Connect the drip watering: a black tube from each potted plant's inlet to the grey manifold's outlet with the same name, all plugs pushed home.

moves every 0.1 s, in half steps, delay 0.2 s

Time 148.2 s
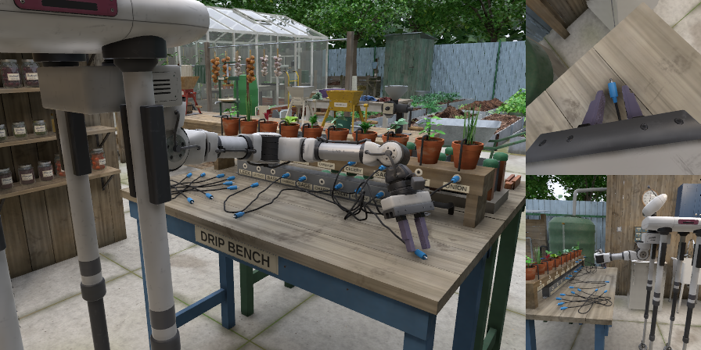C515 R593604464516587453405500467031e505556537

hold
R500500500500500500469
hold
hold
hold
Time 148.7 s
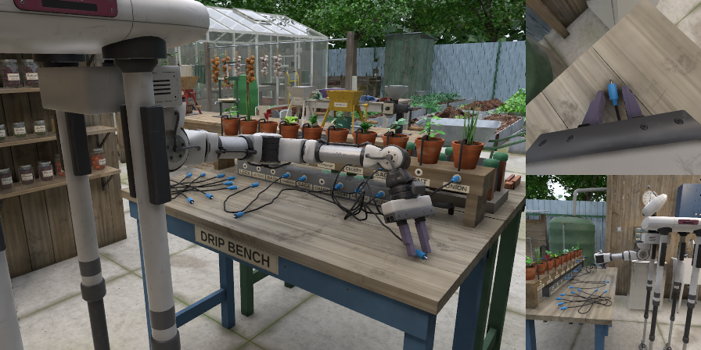C515 R593606463516587453406500467031e506556537

hold
hold
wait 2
R500490500
R500478502
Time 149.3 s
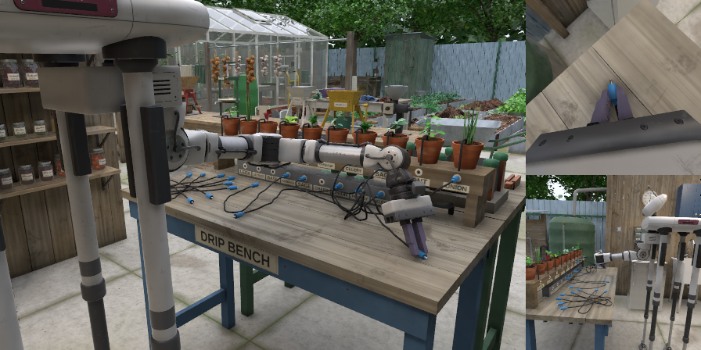C515 R593606463516587453406500467013e506556537

R502456504500496500500
R502436510500488500500
R505414518500478500500e490446516
R505400528500468500500e485436520
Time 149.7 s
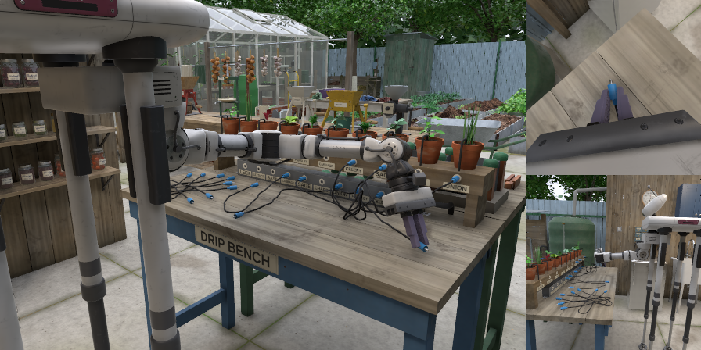C515 R593600464517587453406500465013e506554538

R507398538500454500500e479434525
R509408548500444500500e473436523
R514432558500436500500e467438523
R514456564500428500500e470442517
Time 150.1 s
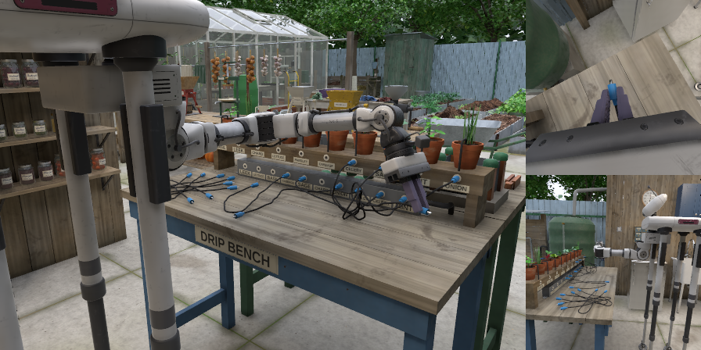C515 R595579471530587460420500440013e503541542

R512478566500424500500e470450515
R510492568500424500500e480454507
R510500570500422500500
R508500570500422500500
